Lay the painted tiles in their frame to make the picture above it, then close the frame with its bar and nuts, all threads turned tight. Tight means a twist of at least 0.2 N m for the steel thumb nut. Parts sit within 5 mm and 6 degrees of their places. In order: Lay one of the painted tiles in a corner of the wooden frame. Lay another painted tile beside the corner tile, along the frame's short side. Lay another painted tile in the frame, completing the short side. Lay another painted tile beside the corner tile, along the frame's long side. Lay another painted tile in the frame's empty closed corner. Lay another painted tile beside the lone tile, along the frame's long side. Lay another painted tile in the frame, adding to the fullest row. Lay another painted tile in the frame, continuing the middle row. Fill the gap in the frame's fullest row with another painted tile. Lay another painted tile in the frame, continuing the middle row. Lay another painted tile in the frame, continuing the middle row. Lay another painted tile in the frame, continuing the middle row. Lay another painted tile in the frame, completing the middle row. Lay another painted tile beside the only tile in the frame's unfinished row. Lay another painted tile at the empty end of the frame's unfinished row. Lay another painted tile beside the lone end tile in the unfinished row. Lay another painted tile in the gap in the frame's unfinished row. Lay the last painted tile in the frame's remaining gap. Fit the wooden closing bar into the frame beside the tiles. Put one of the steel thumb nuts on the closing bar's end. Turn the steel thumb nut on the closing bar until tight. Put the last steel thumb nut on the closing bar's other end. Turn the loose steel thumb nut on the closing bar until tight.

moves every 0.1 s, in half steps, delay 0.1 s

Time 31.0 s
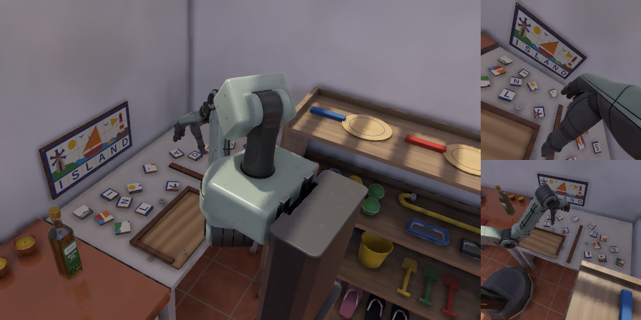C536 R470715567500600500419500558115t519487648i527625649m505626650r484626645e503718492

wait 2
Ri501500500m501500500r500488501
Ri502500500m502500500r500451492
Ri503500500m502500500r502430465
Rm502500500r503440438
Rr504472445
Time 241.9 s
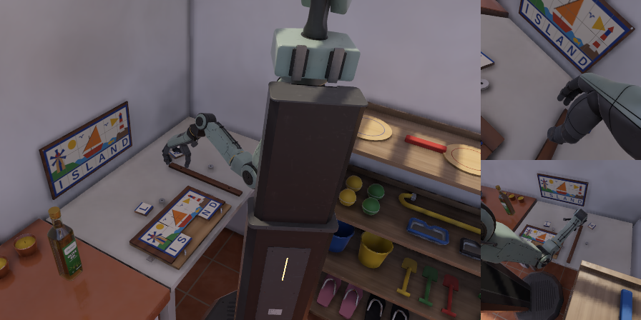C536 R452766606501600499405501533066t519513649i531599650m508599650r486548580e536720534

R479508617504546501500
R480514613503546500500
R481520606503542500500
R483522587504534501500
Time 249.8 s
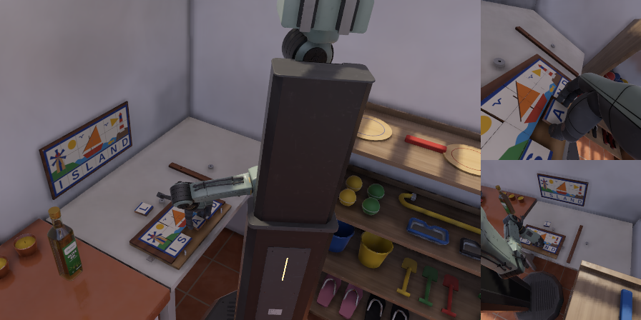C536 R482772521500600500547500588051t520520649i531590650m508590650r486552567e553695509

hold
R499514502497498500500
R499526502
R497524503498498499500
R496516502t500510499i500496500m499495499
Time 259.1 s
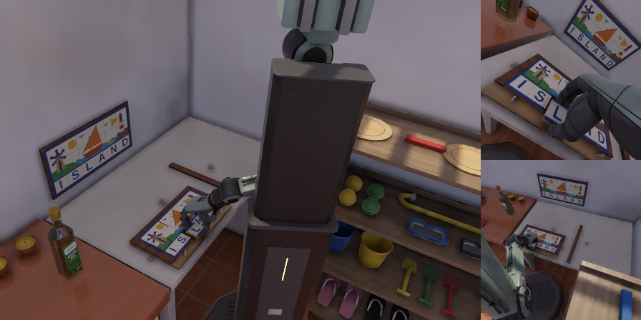C536 R482773511500600500411500546051t520520649i531590650m509590650r486552567e591688516

hold
R499510502500502500500
R500520500
R500522500
R500518500t501510499i500495499m499495499
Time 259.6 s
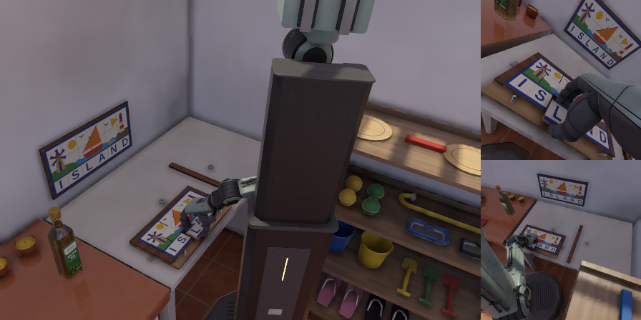C536 R482775511500600500412500547051t520520649i531590650m509590650r486552567e591689516

R500512500t500503500i500498500m500498500
R500506500t500499500i500501500m500501500
hold
R503500500502500501500i500501500m500501500
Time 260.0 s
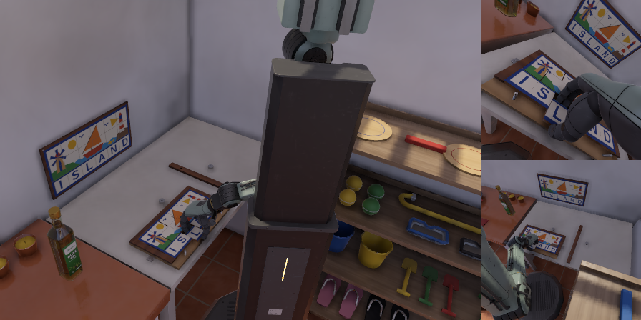C536 R482778511500600500412500547053t520519649i531591650m508591650r486552567e589689516

R503494500507500511500t500499500i500501500m500501500
R504490498511500522500t500497500i500503500m500503500
R500490500512500523500t500496500i500504500m500504500
R493492502510500519500t500498500m500504500r500499504
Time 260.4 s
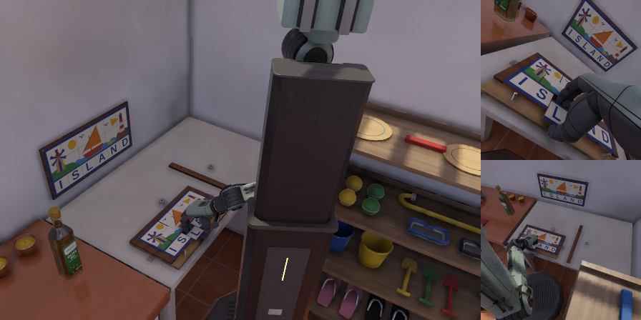C536 R482777511492600504412491547056t520517649i531593650m508593650r486552567e592688520

R485496506505500512500i500502500r500499506
R478498511502500507500r500499506
R478498511r500499504
R485500509
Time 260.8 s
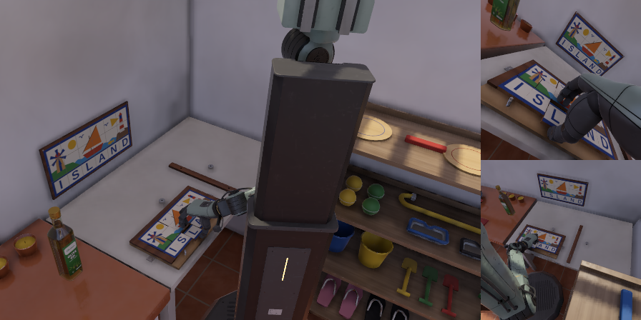C536 R479775513481598509414479546062t520515649i531596650m509597650r486550572e591688521

R491500505
R493500505
Rt500501500
hold
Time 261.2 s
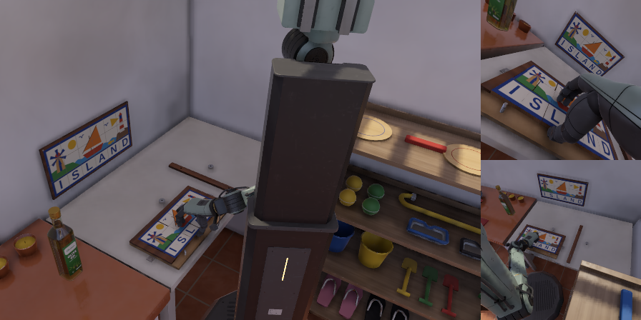C536 R476775514481598509414479546063t520514649i531596650m509597650r486550574e590689519

hold
Rt500502500
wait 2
R504500498t500503500
R508498496t500501500i500498500m500498500r500499505
R508492496i500495500m500495500
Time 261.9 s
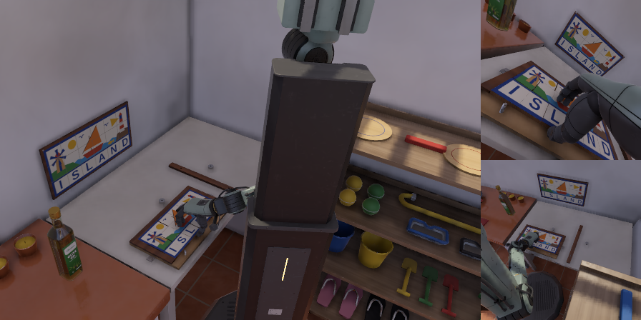C536 R477775514481598509414479546062t520515649i531596650m509597650r486550574e590689519

R503484500
R499474504498502496500t500499500i500495500m500495500
R500468510496506492500i500495500m500495500
R500468528495516488500i500495500m500495500
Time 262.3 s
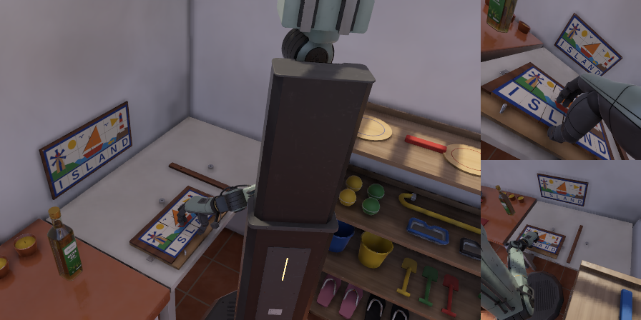C536 R477772514482598509414480547057t520515649i531591650m508591650r486549579e592688520

R499472551493526486500t500505500i500499500m500499500
R502482574490538487500t500502500i500499500m500499500
R503490591490546487500t500505500m500499500
R504496602490552490500t500506500
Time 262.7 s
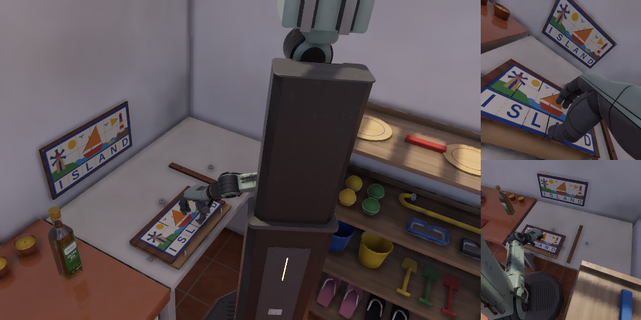C536 R478766524493600505423492563051t520518649i531587650m508588650r486549579e591689512

R506498609494558492500
R507500612498560496500t500506500
R507500612501560498500i500498500m500498500
R510500611503558500500t500501500i500499500m499500500
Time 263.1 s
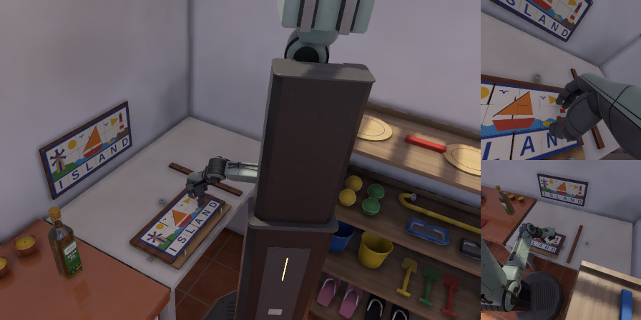C536 R480766547499600499455501590044t520523649i531587650m508586650r486549579e580692504

R508500613504558498500t500501500
R507504612504560498500i500501500m500501500
R507508612503560500500
R508514607503556500500
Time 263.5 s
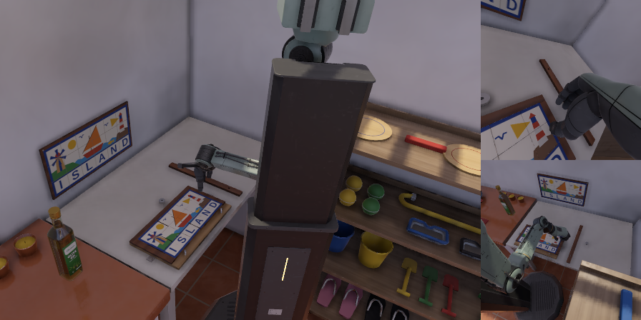C536 R482766572499600499499501600041t520525649i531586650m508586650r486549579e564695506

R507518602504554498500
R506520585503546497500
R505520563501534498500
R502516538503520500500
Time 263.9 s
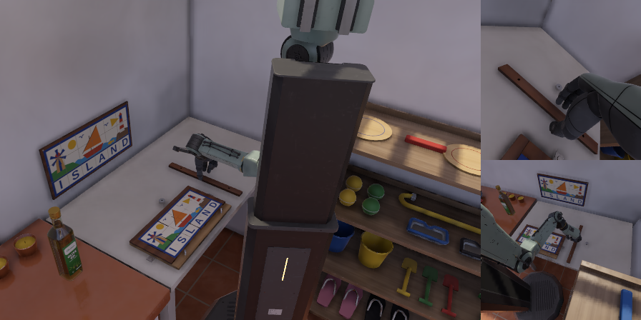C536 R483770593499600499537501593042t520526649i531586650m508586650r486549579e546694517

R500510518503510500500
hold
hold
R500502500
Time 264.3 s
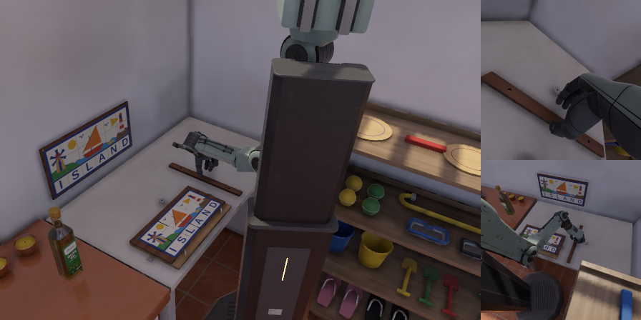C536 R483772599499600500547500588042t520526649i531586650m508586650r486549579e540693521

hold
hold
hold
R501510498
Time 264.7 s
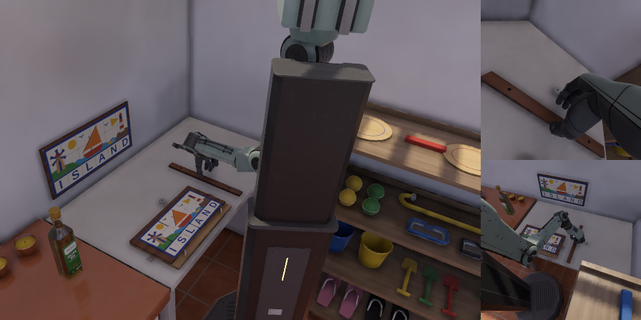C536 R483773599500600500547500588042t520526649i531586650m508586650r486549579e540693521

R501522498500502497500
R500530500
R498528499500500500500t499502500i500498500m500498500
R500522500t499506500i500495500m500495500
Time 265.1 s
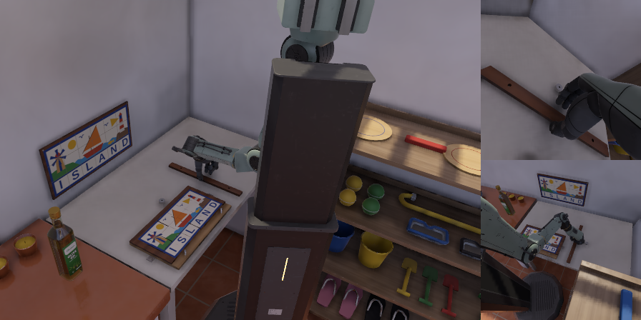C536 R484778599501600500547500588041t520526649i531586650m508586650r486549579e539693522

R500514500m500495500
Rt500505500i500495500m500495500
R500502500t500505500i500495500m500495500
Rt500505500i500495500m500495500
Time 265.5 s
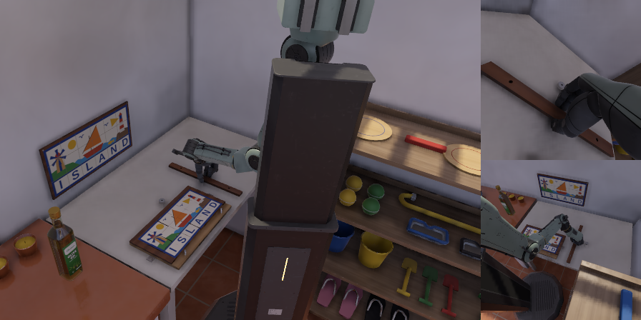C536 R484780599500600500547500588029t519532649i531580650m508580650r486549579e538693523

Rt500500499i500495500m500495500
Rt500504499i500498499m500498499
Rt501513497i499496499m500496498r500500498
Rt502521495i499494498m499493497r500500496
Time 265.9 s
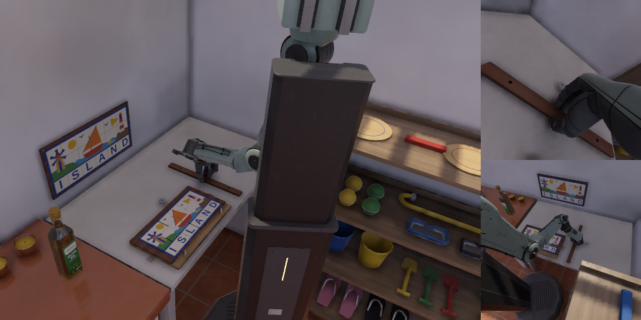C536 R484781599500600500547500588026t519532649i531577650m508577650r486549579e538692523

Rt502522494i499492498m499491497
Ri499489497m499490496r500500497
Rr500500497
R500498500r500501497
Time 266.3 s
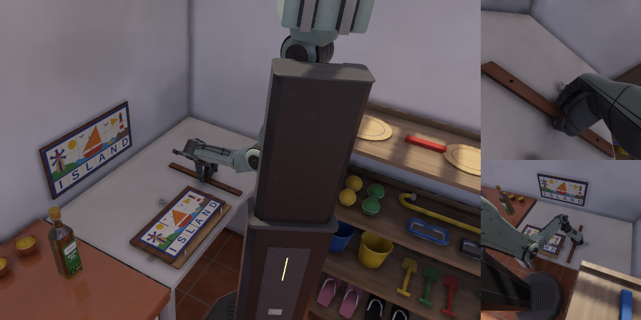C536 R484781599500600500547500588024t519535649i531578650m508578650r486549575e538693523

R500486500m500490496r500501497
R501470498r500501497
R501454496500498500500
R500442490500494500500r500501497
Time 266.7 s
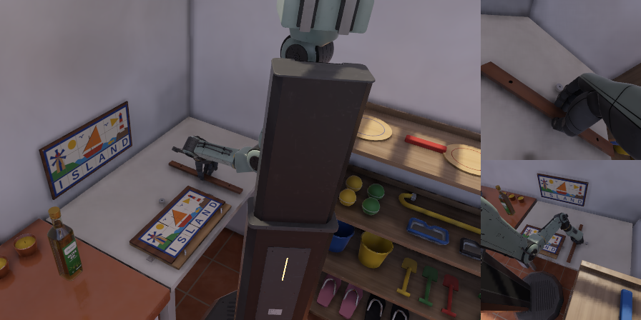C536 R484776599500600500547500588023t519535649i531577650m508577650r486550571e539693522

R502440476500486500500
R504448457500478500500
R506468435500466500500r500501498
R506486420500456500500
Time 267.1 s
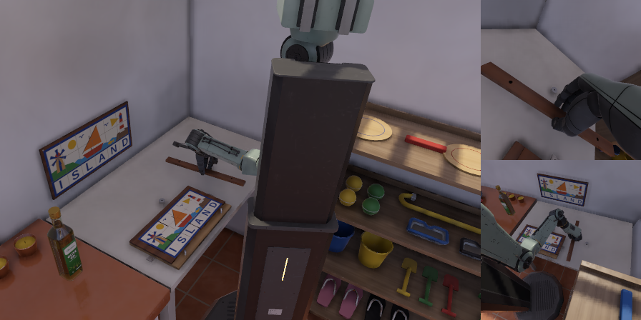C536 R484764592500600501535499594023t519535649i531577650m508577650r486551568e547694516

R507496410498452499500
R508500405497450500500
R506502404499448502500
R506502404499448502500
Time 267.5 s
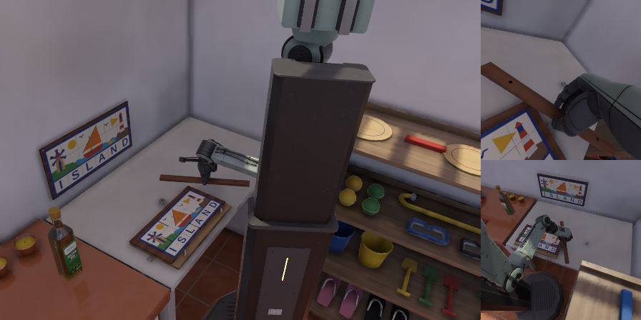C536 R486763572501600501499499600023t519535649i531577650m508577650r486552567e565695505

R507502403497448500500
R508502405497448500500
R508502405499448502500
R506502404499448502500
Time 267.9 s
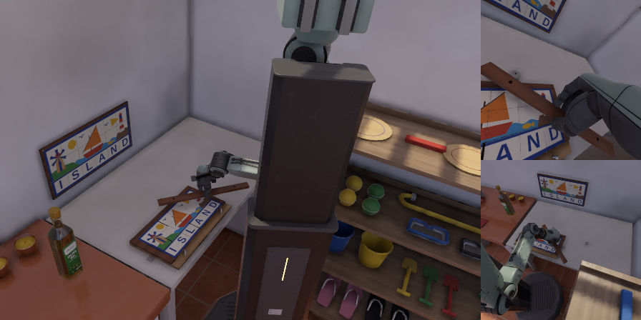C536 R487763551501600501460499592023t519535649i531577650m508577650r486552567e583691502

R506504404497448500500
R506508404497450500500
R508516405497450500500
R505518411497452500500
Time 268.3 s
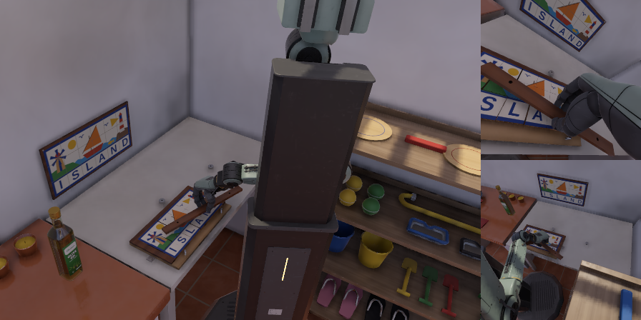C536 R489764530501600502428499570023t519535649i531577650m508577650r486552567e596687507

R504520429497462500500
R505520447497472500500
R504516467496482499500
R501512483496492499500
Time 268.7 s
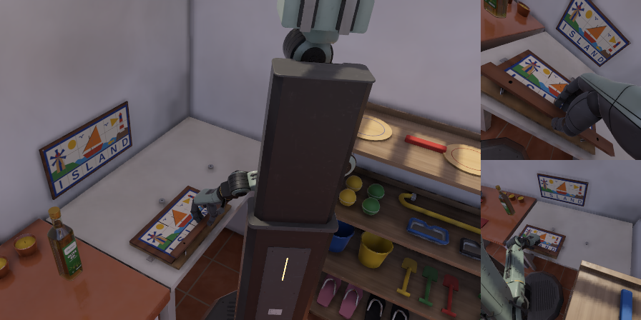C536 R490768516500600501413500549023t519535649i531577650m508577650r486552567e600685516

hold
hold
hold
R501500498
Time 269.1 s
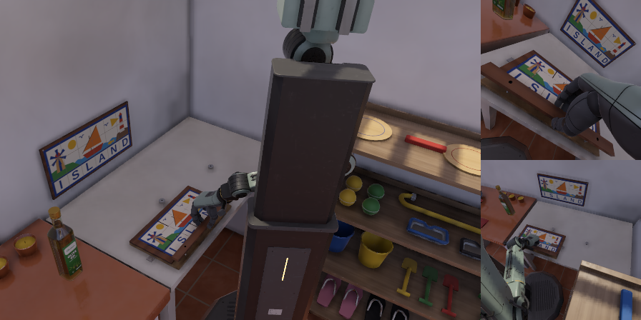C536 R490769515501600500412501547023t519535649i531577650m508577650r486552567e599685516

hold
R500500500
hold
hold
R500504500500498503500
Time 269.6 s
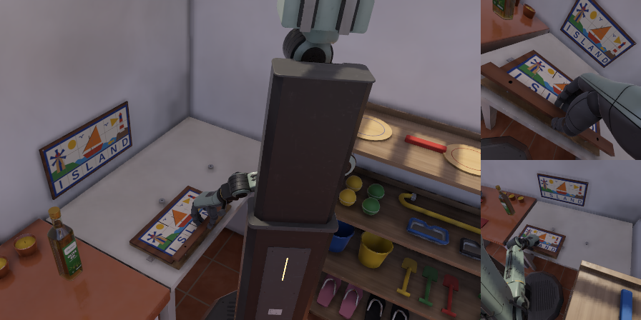C536 R490769515501600500412501547023t519535649i531577650m508577650r486552567e600685516

R500508500
R502510501
R500508500
R500506500
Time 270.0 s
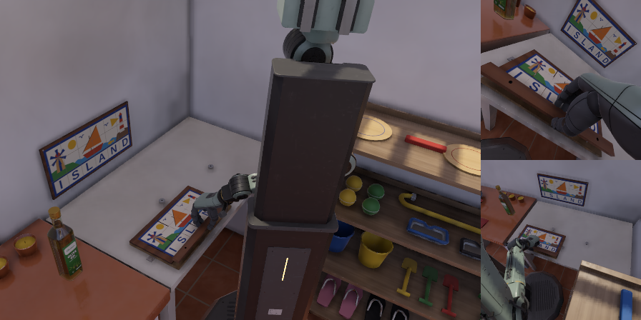C536 R490771515500600500411500546023t519535649i531577650m508577650r486552567e600685516

R500506500
R500504500
R500502500
hold
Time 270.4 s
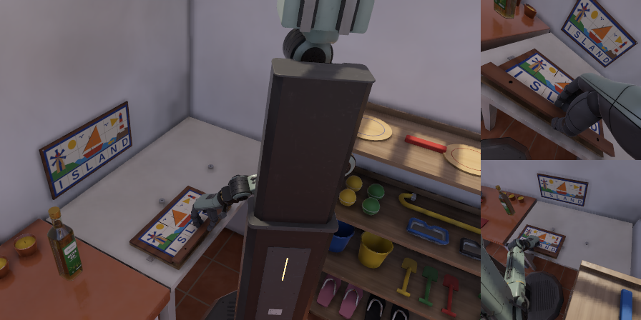C536 R490772515499600500411500546023t519535649i531577650m508577650r486552567e599685516

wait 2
R500504500
R500508500
R500510500
R500510500t502516496i499492498m499493498
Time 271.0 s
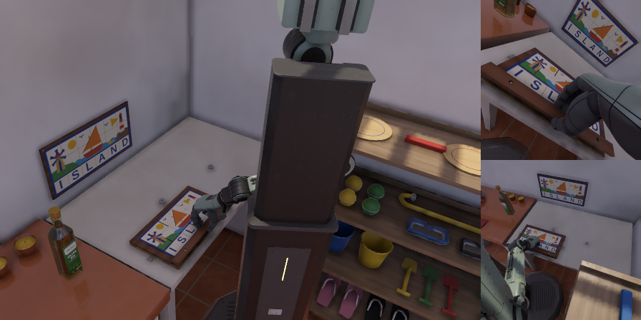C536 R490773515500600500411500546023t519535649i531577650m508577650r486552567e599685516

R500508500t501505499i499497499m500497499
R500504500t500499500i500501500m500501500
hold
Rt500501500
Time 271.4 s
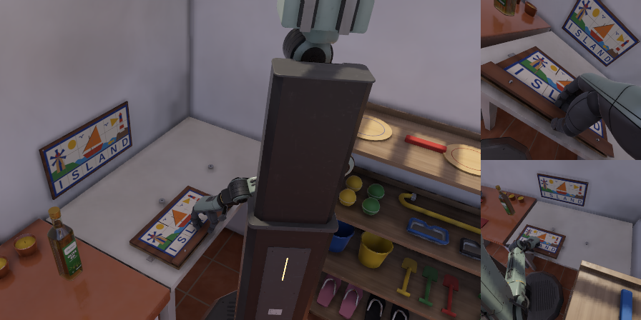C536 R490775515499600500411499546026t519533649i531578650m508578650r486552567e598686515

Rt500501500
R500498500t500497500i500503500m500503500r500498505
Rt500496500i500504500m500504500r500499506
Rr500499506
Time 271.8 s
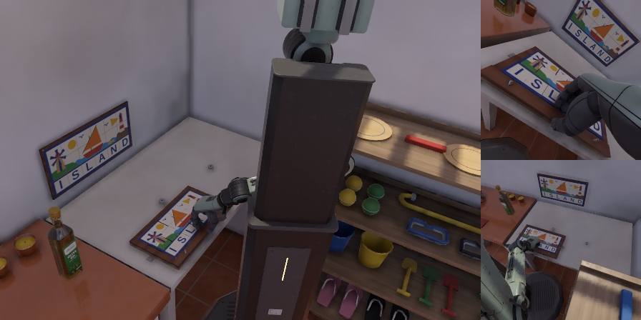C536 R490774515499600500411499546028t519532649i531580650m508580650r486550569e598686515

Rr500499507
hold
Rt500496500i500504500m500504500r500499505
hold
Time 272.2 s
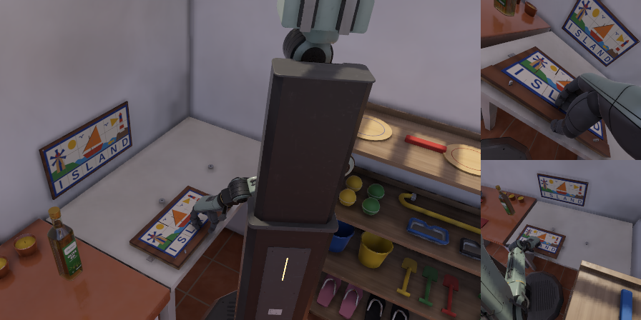C536 R490775515499600500411500546033t519530649i531582650m508582650r486549577e598686515

hold
hold
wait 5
R500492500t500503500i500499500
R498484499t500502500i500498500m500498500
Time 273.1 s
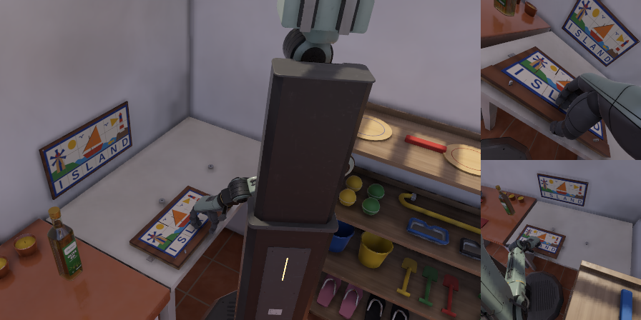C536 R490775515499600500411500546041t519526649i531586650m508586650r486549579e598686515

R496478499
R490472502500496500500
R472470506500484500500
R455474507500476500500
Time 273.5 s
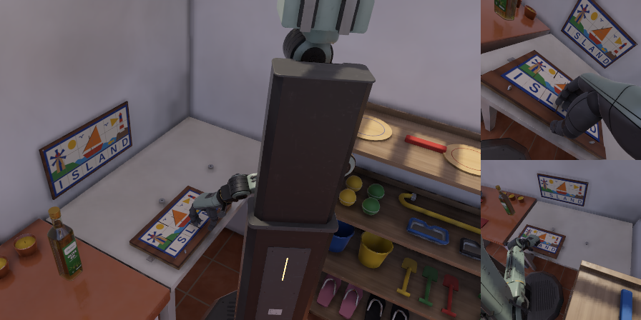C536 R489770515499600500411499545037t519528649i531584650m508584650r486549579e599685515

R449484512500474500500
R446492515500472500500
R448496517500472500500
R449498518500470500500
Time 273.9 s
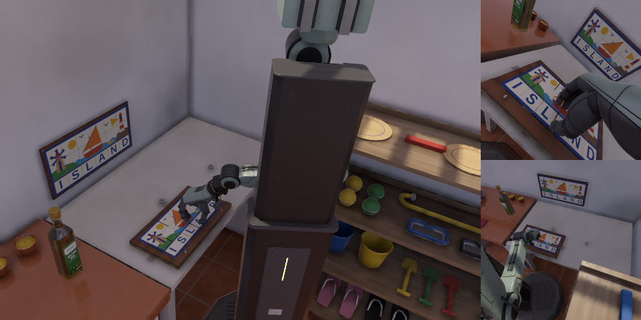C536 R478766517500600500404500527037t519528649i531584650m508584650r486549579e592688507

R451498522500470500500
R450500526500468500500
R449500528500466500500
R446500534502464501500
